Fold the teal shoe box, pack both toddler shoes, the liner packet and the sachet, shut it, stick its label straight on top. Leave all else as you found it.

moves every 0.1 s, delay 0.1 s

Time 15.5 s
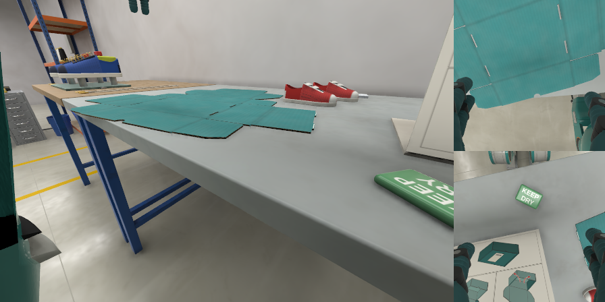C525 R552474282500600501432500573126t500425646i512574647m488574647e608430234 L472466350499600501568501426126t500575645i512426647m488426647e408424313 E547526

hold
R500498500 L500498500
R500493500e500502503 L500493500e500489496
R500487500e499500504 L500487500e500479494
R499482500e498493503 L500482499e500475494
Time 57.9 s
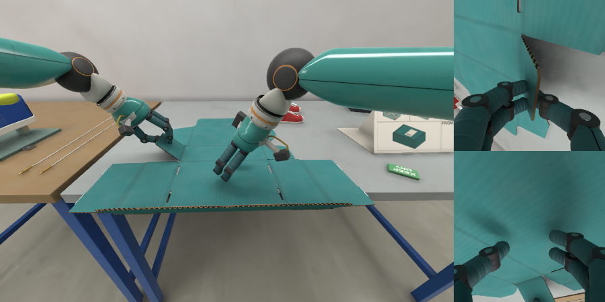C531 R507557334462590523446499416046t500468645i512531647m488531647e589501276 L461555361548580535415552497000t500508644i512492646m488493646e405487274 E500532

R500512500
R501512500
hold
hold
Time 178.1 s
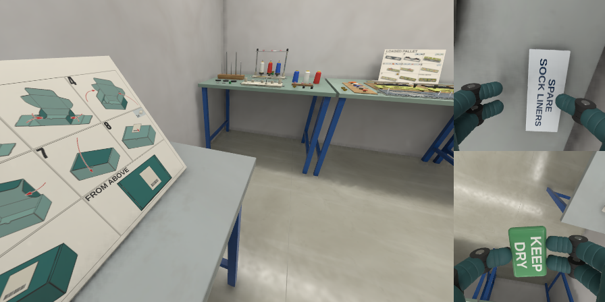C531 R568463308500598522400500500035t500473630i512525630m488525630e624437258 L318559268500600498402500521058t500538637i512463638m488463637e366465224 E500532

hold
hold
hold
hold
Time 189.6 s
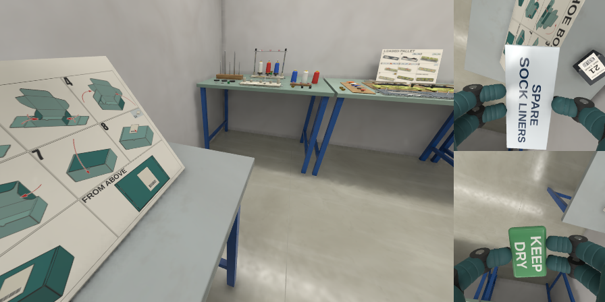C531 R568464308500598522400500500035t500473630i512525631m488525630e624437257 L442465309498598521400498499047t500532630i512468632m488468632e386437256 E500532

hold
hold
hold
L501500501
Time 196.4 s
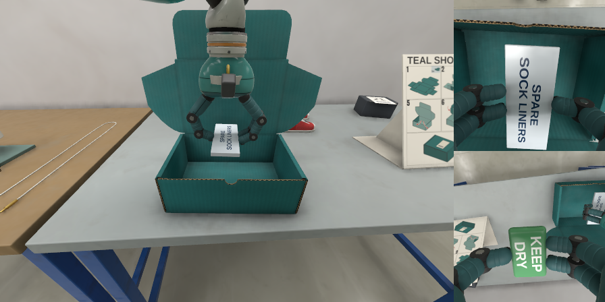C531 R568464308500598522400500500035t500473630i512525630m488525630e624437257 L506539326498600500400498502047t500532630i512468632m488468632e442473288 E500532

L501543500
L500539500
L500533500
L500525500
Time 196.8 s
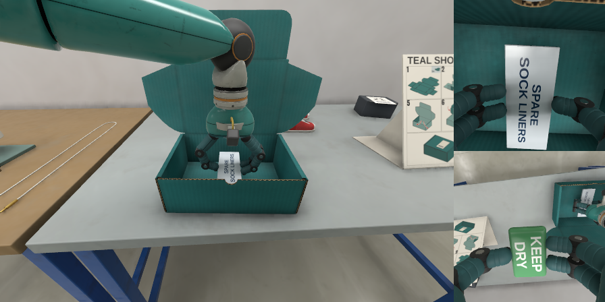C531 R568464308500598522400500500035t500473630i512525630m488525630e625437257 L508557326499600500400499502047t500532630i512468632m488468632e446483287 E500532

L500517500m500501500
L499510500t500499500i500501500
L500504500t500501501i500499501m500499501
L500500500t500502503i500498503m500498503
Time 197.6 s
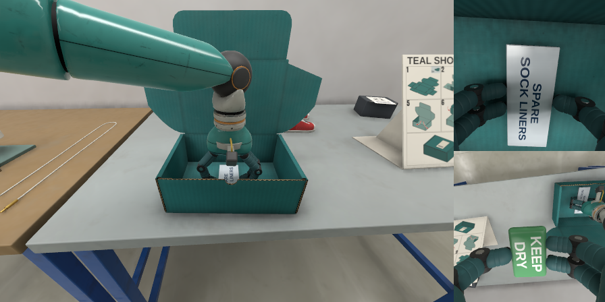C531 R568464308500598522400500500035t500473630i512525630m488525630e625437257 L507565326499600501400499502050t500534634i512468635m488467635e447488285 E500532

R498502501 L501498500t500501499i500496502m500497502
R489512503499500500500 L501489500i500496502m500497502
R478525505498500500500 L500477500m500498501
R471533507497500500500 L499463501t500501501i500500499e493477506
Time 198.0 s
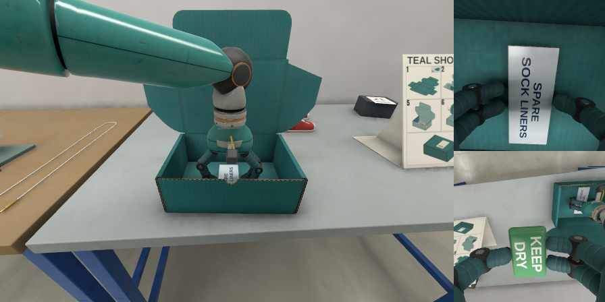C531 R566466309500598521400500500035t500473630i512525630m488525630e623438259 L508563326499600500400499502054t500535634i512464637m488464637e446486286 E500532

R467538508497500500500 L499453500t500503504i500497504m500496504
R465539508497500500500 L496449499t500511511i500494508m500493508
R465540507497500500500 L491450497500500500500t500511510
R466539508497500500500 L480454495502500500500i500492506m500493506
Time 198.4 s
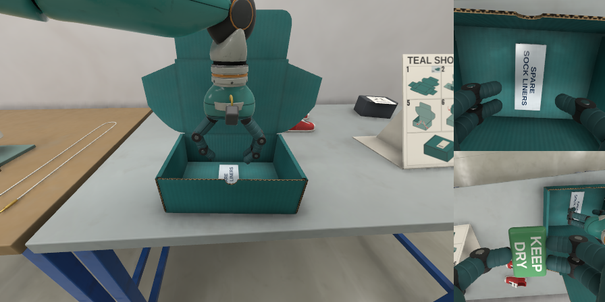C531 R552482312500599516400501500035t500473630i512525630m488525630e615444269 L507544326499600501400499502062t500539638i512460641m488460641e442476288 E500532

R466540508497500501500 L471458493503500501500
R465539508497500501500e473517520 L466460491502500501500e463475495
R465539508497500500500 L465460490502500500500t500501500i500499500m500499500e463474492
R466539508497500500500 L465460490503500500500
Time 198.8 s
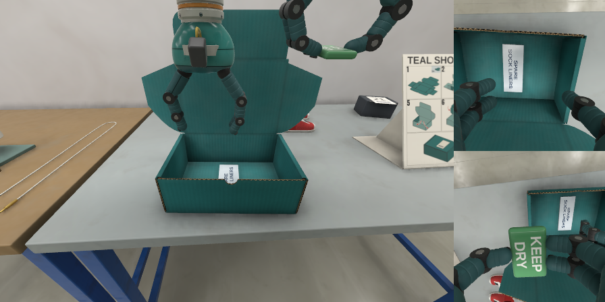C531 R536500316500599511400500500035t500473630i512525630m488525630e604452279 L495524323499600505400498502078t500548645i512452647m488453647e428465287 E500532

R468537507497500501500 L468463491503500500500
R481523504 L481479495
R494507502500500500500 L494494499
hold
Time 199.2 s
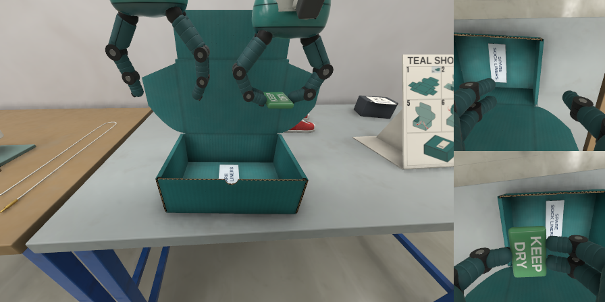C531 R524514318500600506400500500035t500473630i512525630m488525630e592460285 L483510320499600509400499502079t500548645i512452647m488453647e415457282 E500532

R501499500
hold
hold
R486517503499500500500 L485483496501500500500
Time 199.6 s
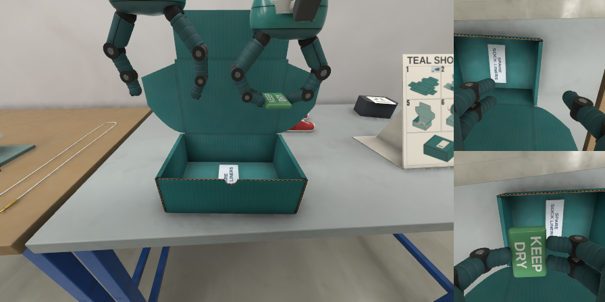C531 R524514318500600506400500500035t500473630i512525630m488525630e592460285 L482509320499600509400499502079t500548645i512452647m488453647e415457282 E500532

R471534507497501500500 L470465492503500500500
R465540508496500500500 L464459491504500500500
R468540507497500500500 L464461490503500500500
R479542504 L465461490503499500500
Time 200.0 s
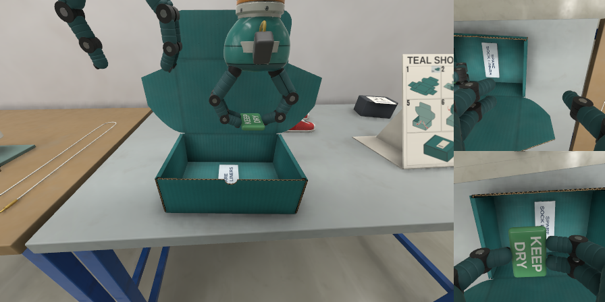C531 R514526321500600502400500500035t500473630i512525630m488525630e581467288 L472497317499599513400499502079t500548645i512452647m488453647e405451277 E500532

R490543502 L466460490503499501500
R497543501e493521498 L466460490502500501500e478479476
R499543500e495520497 L466461491502500500500
R500539500e496519496 L466460491503500500500
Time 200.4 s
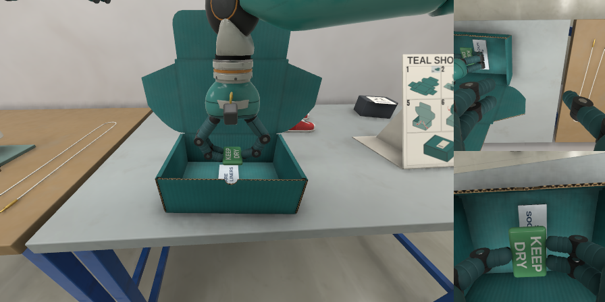C531 R507545322500600501400500501035t500473630i512525630m488525630e573478288 L456479313498599517400498501079t500548645i512452647m488453647e394442266 E500532

R500533500 L468463491503500500500
R501524500 L480478494
R500517500t500502500m500498499 L494493499
R500510501t500501500i500499500m500499500 L500500501
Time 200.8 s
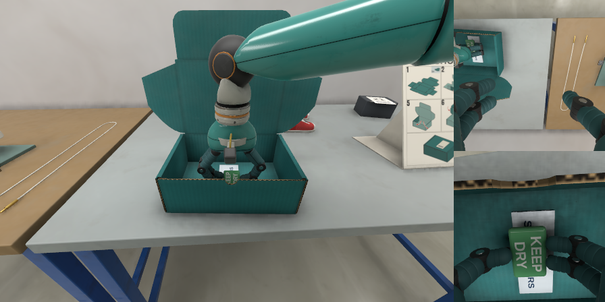C531 R507560322500600501400500501035t500473630i512525630m488525630e571485286 L443465310499598521400499501079t500548645i512452647m488453647e387437257 E500532

Rt500499500i500501500m500501500 L501500501500500501500
Rt500498500i500502500m500502500 L500500500
Rt500496500i500504500m500504500
Rt500495500i500505500m500505500
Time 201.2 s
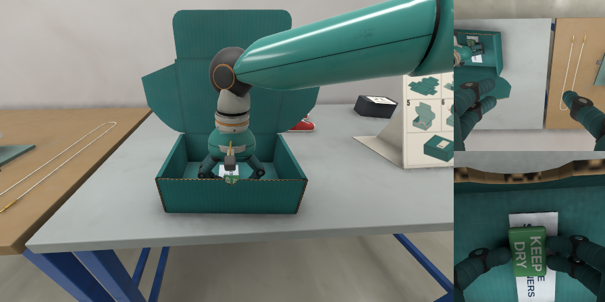C531 R507563322500600501400500501037t500472630i512526631m488526631e570487286 L443465310498598521400498501079t500548645i512452647m488453647e387437257 E500532

Rt500495501i500506501m500506501
hold
R500497500i500503501m500503501
R500489500i500502501
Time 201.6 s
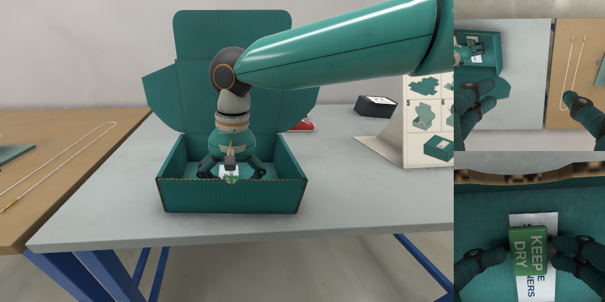C531 R507563322500600501400500501048t500467631i512531631m488531631e571487286 L443465310498598521400498500079t500548645i512452647m488453647e387437257 E500532

R500479500
R500467500
R500457500
R502452499
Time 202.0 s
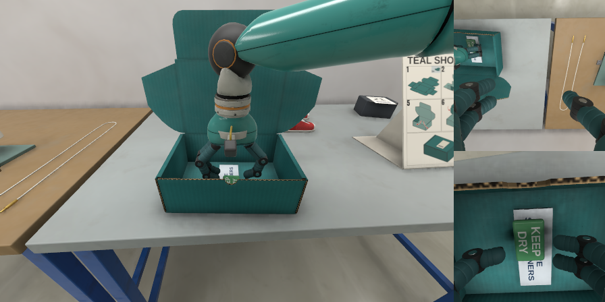C531 R507553322500600501400500501050t500466631i512533632m488533632e572482287 L443465310498598521400498501079t500548645i512452647m488453647e387437257 E500532

R505451498t500498503i500504506m500505506e510471503
R515453497500500500500t500494510i500511514m500512514
R525456495502500500500t500486514
R532460493503500500500
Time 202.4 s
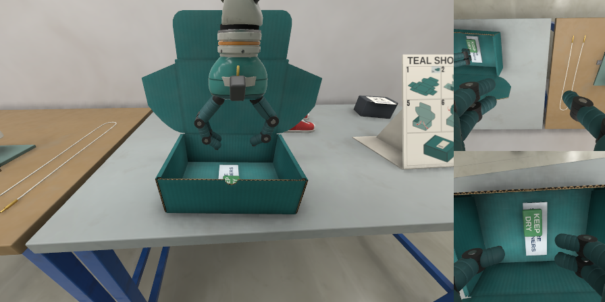C531 R511532321500600502400500500057t500464635i512538638m488538638e578470288 L443465310498598521400498501079t500548645i512452647m488453647e388437257 E500532

R534460492503500500500i500505503m500504503
R534460493503500500500
R534460493502500500500
R534461492502500499500
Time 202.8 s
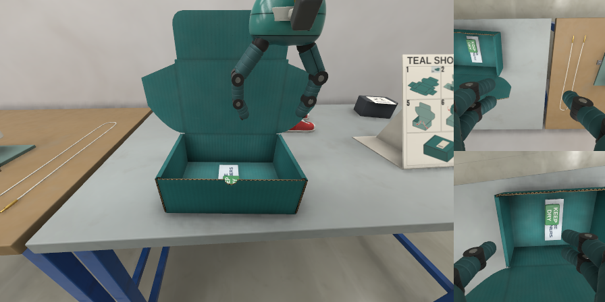C531 R525514318499600508400499500079t500451646i512546647m488547646e594461284 L443465310498598521400498501079t500548645i512452647m488453647e387437257 E500532

R534461492503500499500e529476483
R534460493503500500500e528476481
R534460493503500500500e526479479
R534460492503500500500e524480478
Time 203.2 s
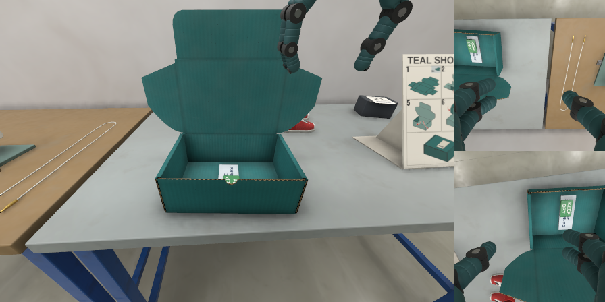C531 R539498315500599512400500500079t500452646i512547647m488547646e608450276 L443465310498598521400498501079t500548645i512452647m488453647e387437257 E500532

R534460492503500500500
R534461493502500499500
R534460493503500499500
R534461493503500500500
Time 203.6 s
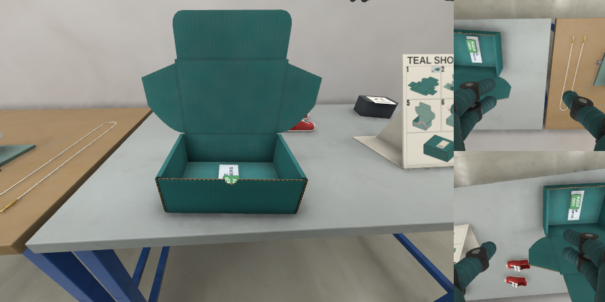C531 R556478312500598518400500500079t500452646i512547647m488547646e618442266 L443465310498598521400498501079t500548645i512452647m488453647e387437257 E500532

R532464493503500500500
R520477496
hold
hold
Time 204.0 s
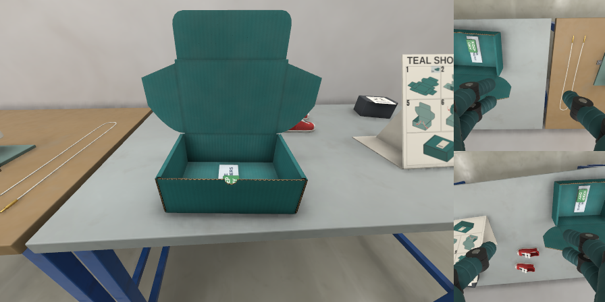C531 R569464309500598522400500500079t500451646i512547647m488547646e625437257 L443465310498598521400498501079t500548645i512452647m488453647e387437257 E500532

hold
hold
hold
L500500499
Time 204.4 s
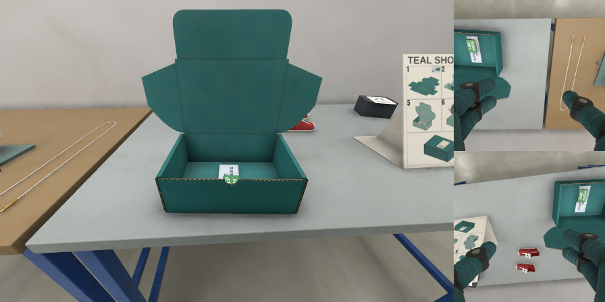C531 R569464309500598522400500500079t500452646i512547647m488547646e625437257 L443465310498598521400498500079t500548645i512452647m488453647e387437257 E500532

R500500500
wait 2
Lt500502500i500499500m500498500
Lt500508502i500492502m500492502
Lt500516502i500483501m500483501
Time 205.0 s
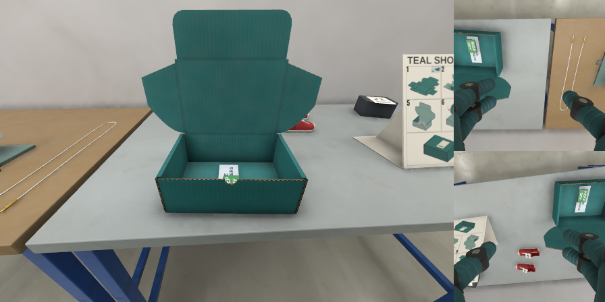C531 R569464309500598522400500500079t500451646i512547647m488547646e625437257 L443465310498598521400498501080t500549645i512452647m488452647e387437257 E500532

Lt500520501i500479500m500479500
Lt500518499i500484499m500484499
Li500488499m500488499
Lt500507498i500494499m500494499
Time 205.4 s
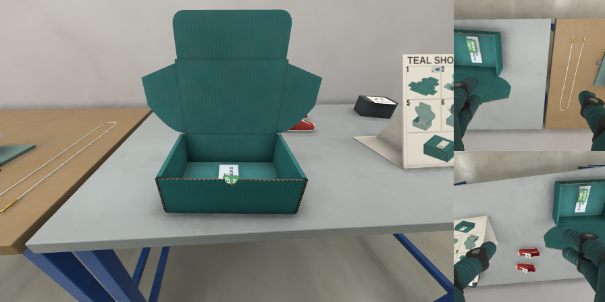C531 R569464309500598522400500500079t500452646i512547647m488547646e625437257 L443465310498598521400498500124t500571647i512430647m488431647e387437257 E500532

Lt500503499
hold
B501499499
B504496495
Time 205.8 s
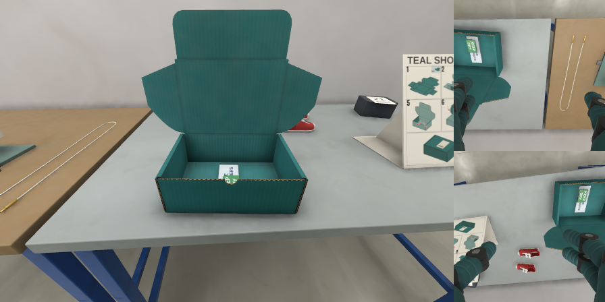C531 R569464309500598522400500500079t500452646i512547647m488547646e625437257 L443465310498598521400498500126t500575645i512426647m488426647e387437257 E500532

B509493490
B513489485
B517484480
L501500501 B521480476
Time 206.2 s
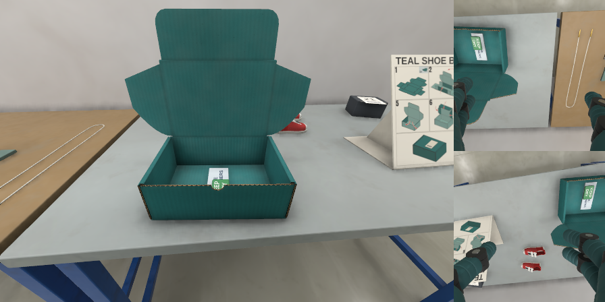C531 R569463309500598522400500500079t500452646i512547647m488547646e624437257 L443465310498598521400498501126t500576645i512426647m488426647e386437255 E500532

B525477472
B529474467
B532471463
B534469461
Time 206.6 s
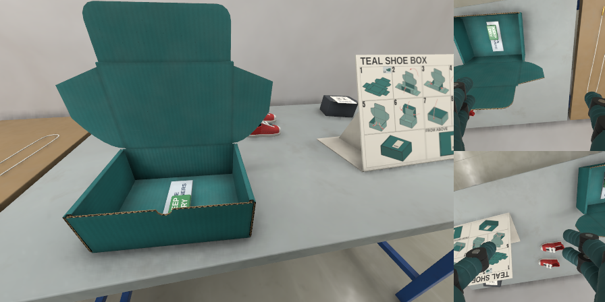C531 R569463309500598522400500500079t500452646i512547647m488547646e622437257 L443465310498598521400498501126t500576645i512426647m488426647e385437254 E500532

B536466458
B538464455
B539463453
B540462452
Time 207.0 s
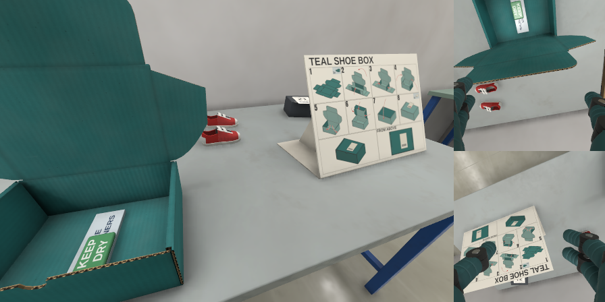C531 R569463309500598522400500500079t500452646i512547647m488547646e622437257 L443465310498598521400498501126t500576645i512426647m488426647e384437253 E500532

B541461452
B542460451
B542461451
B541462452
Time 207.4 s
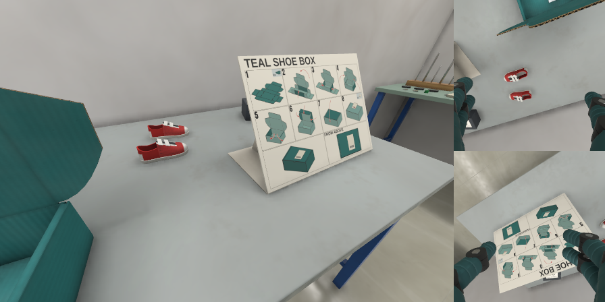C531 R569463309500598522400500500079t500452646i512547647m488547646e625437257 L443465310498598521400498500126t500576645i512426647m488426647e388437257 E500532

B539463454
B538464456
B536466458
B534468460
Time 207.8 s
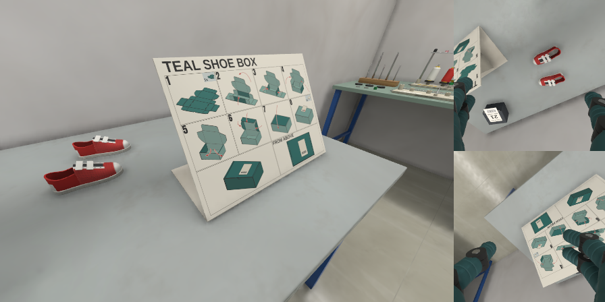C531 R569464309500598522400500500079t500452646i512547647m488547646e622437257 L443465310498598521400498500126t500576645i512426647m488426647e385437253 E500532

B531471464
B528475468
B524478472
B520481476
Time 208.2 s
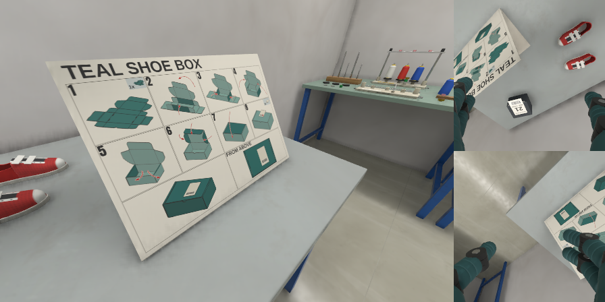C531 R569464309500598522400500500079t500451646i512547647m488547646e623437257 L443465310498598521400498500126t500576645i512426647m488426647e385436254 E500532

B517485480
B513489485
B509493490
B504496496
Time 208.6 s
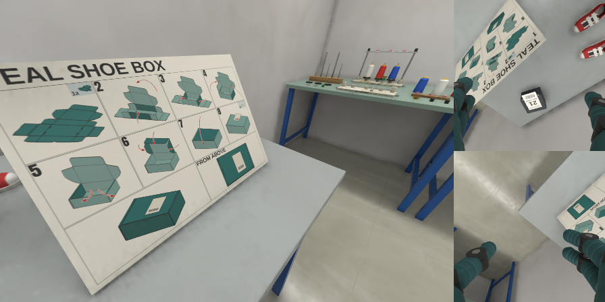C531 R569464309500598522400500500079t500451646i512547647m488547646e624437257 L443465310498598521400498500126t500576645i512426647m488426647e386436256 E500532

hold
hold
hold
hold
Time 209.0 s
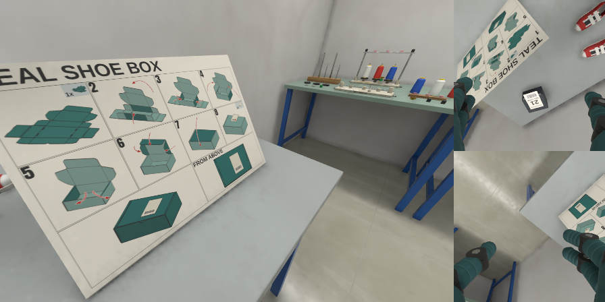C531 R569464309500598522400500500079t500452646i512547647m488547646e625437257 L443464310498598521400498500126t500576645i512426647m488426647e387437257 E500532

hold
hold
hold
hold
hold
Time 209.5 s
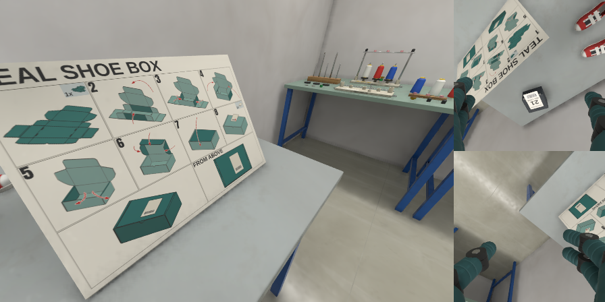C531 R569464309500598522400500500079t500452646i512547647m488547646e625437257 L443465310498598521400498501126t500576645i512426647m488426647e387437257 E500532

L483513501499506501500t500494500i500506500m500506500
L467526502498511501500t500488500i500512500m500512500
L460531502497512501500t500488500i500512500m500512500
L461530501497513501500t500490500i500511500m500511500
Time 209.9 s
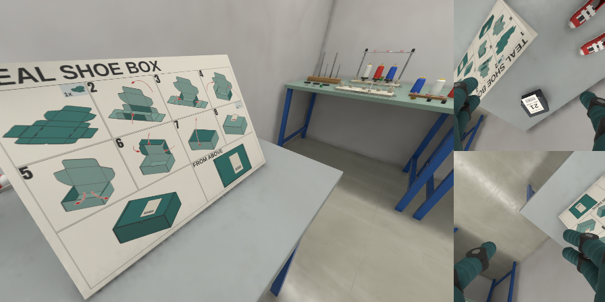C531 R569464309500598522400500500079t500452646i512547647m488547646e625437257 L434472310499598519401497511116t500567646i512435647m488435647e383440253 E500532

L462530501497513501500t500493500i500511500m500511500
L462529502498513501500t500494500i500511500m500511500
L462529502498513501500t500495500i500509500m500504500
L462530502497513502500t500494500i500504500m500504500
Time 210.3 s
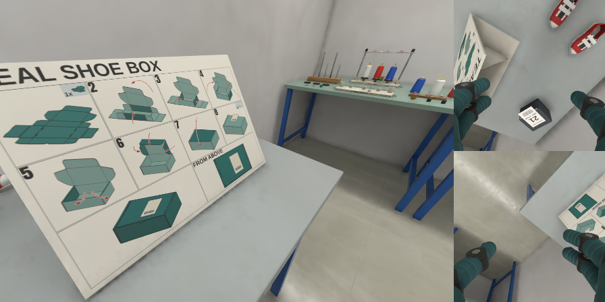C531 R569464309500598522400500500079t500452646i512547647m488547646e625437257 L417486311501599514405497531093t500558646i512448647m488448647e375444242 E500532

L461530502497513502500t500493500i500502500m500503500
L462530502498513501500t500501500i500502500
L462530502498513501500t500501500i500501500
L462529502498512502500i500500499m500500499e497503493
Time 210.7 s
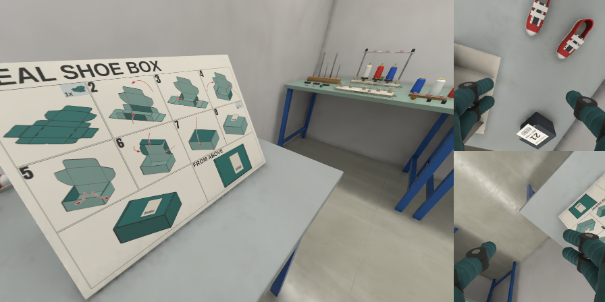C531 R569464309500598522400500500079t500452646i512547647m488547646e625437257 L399499311502600509413497550086t500554646i512451647m488450647e372448236 E500532

L462530502498512502500t500495500i500503500m500503500
L462530502498513501500t500496500i500500499m500501500
L462531502497513501500t500496500i500502500m500502500
L462529502498513502500i500499500m500499500
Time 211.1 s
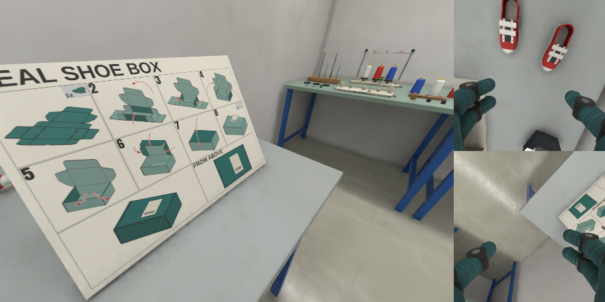C531 R569464309500598522400500500079t500452646i512547647m488547646e625438257 L384512312501600505423498564083t500552646i512452647m488452647e371451234 E500532

L462529502498513502500
L462530502498513501500
L463530502498513501500
L465528502498512502500
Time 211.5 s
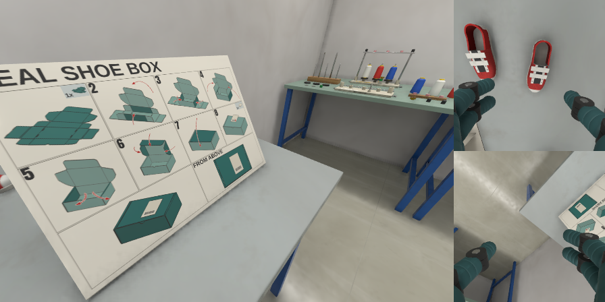C531 R569464309500598522400500500079t500452646i512547647m488547646e625437257 L365527312501600500439500579082t500550646i512452647m488451647e371457237 E500532

L479517501499507502500
L493505500
hold
L500499500500500500500
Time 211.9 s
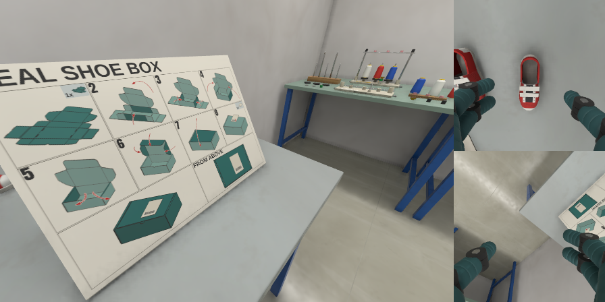C531 R569464309500598522400500500079t500452646i512547647m488547646e625437257 L358533312499600498447501585082t500550646i512451647m488451647e372462240 E500532

hold
hold
hold
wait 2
L500500501
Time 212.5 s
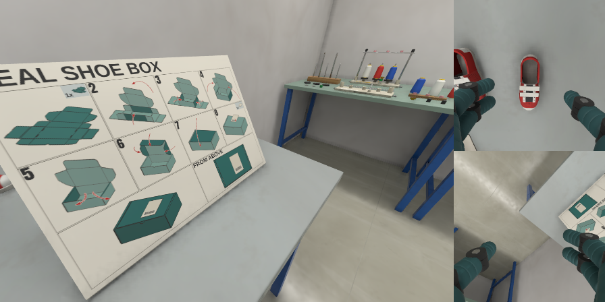C531 R569464309500598522400500500079t500452646i512547647m488547646e625437257 L358533312499600498447501585082t500550646i512451647m488451647e372462240 E500532

hold
hold
hold
L511516508500499500500e503505509
L520531516500498500500
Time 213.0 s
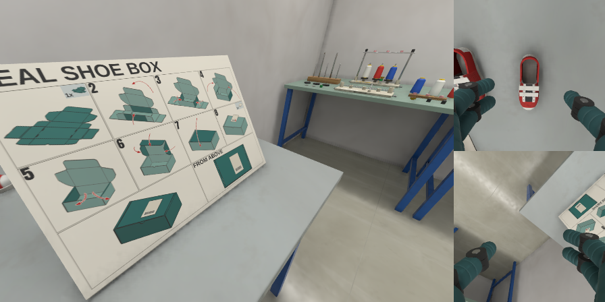C531 R569464309500598522400500500079t500452646i512547647m488547646e625437257 L358533313499600498447501585082t500550646i512451647m488451647e372462240 E500532

L518536515
L510529509501499500500
L505518503
L501506500
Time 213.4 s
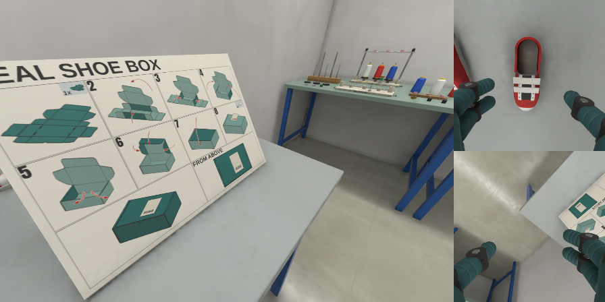C531 R569463309500598522400500500079t500452646i512547647m488547646e625437257 L365546318499600498445501583082t500550646i512451647m488451647e375468247 E500532

hold
hold
L500511500t500496500i500504500m500504500
L500522500t500488500i500512500m500512500
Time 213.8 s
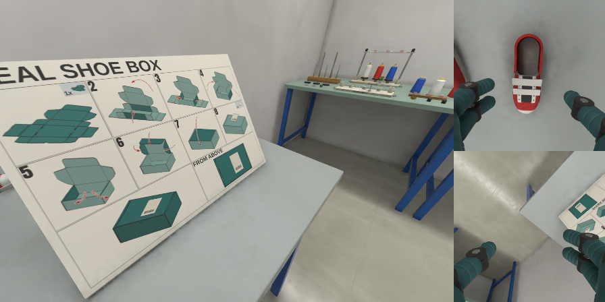C531 R569463309500598522400500500079t500452646i512547647m488547646e625437257 L365547318499600499445501583082t500550646i512451647m488451647e375469247 E500532

L500527500i500512500m500512500
L500525500i500512500m500512500
L500515500t500493499i500512500m500512500
Lt500489500i500512500m500512500
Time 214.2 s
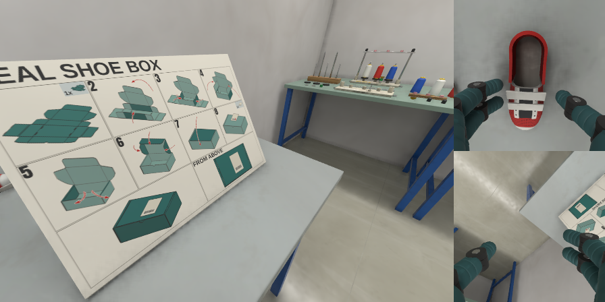C531 R569463309500598522400500500079t500452646i512547647m488547646e625437257 L365558318500600499445501583060t500539646i512463647m488463647e377474249 E500532

Lt500488500i500512500m500512500
L500500500t500488500i500512500m500498500
Lt500494500i500505500
Lt500496499i500502499m500505499
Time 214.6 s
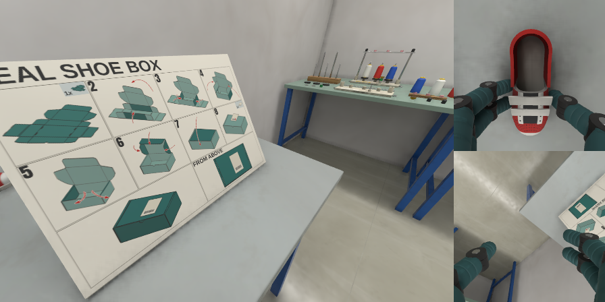C531 R569463309500598522400500500079t500452646i512547647m488547646e625437257 L365559318499600499445501583039t500530646i512475647m488472647e377475249 E500532

Lt500490497i500508497m500512498
Lt500484495i500513496m500517497
Lt500482494i500514496
Li500514496
hold
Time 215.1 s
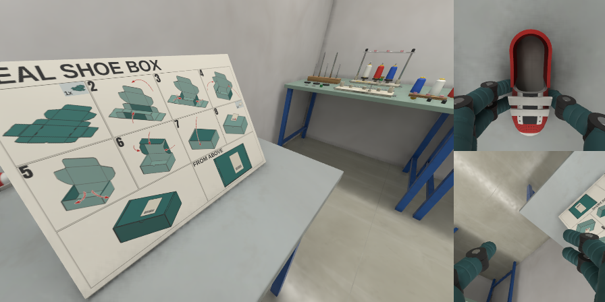C531 R569463309500598522400500500079t500452646i512547647m488547646e625437258 L365559318499600499445501583037t500528646i512475647m488473647e377475249 E500532

Lm500514496
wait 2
L500492500
L500482500
L500472501
L500467500
